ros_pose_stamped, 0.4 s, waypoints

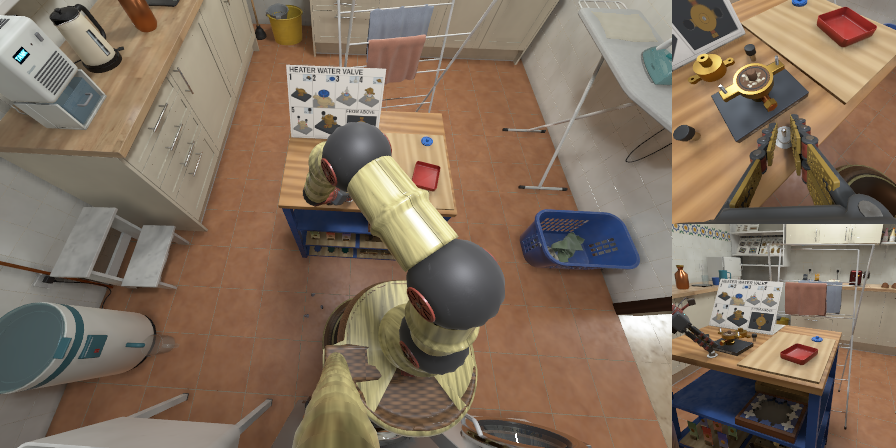R 585 137 51, 47 -44 -77, -68 -73 0, 21. Camera 37 195 956, 41 0 -91, 0 -100 0
pose: {position: {x: 0.5846, y: 0.1369, z: 0.0506}, orientation: {x: 0.874, y: -0.345, z: 0.318, w: 0.125}}
gripper: {position: 0.0206}

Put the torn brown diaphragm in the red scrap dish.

pose: {position: {x: 0.5863, y: 0.1365, z: 0.0631}, orientation: {x: 0.875, y: -0.346, z: 0.316, w: 0.121}}
gripper: {position: 0.0269}
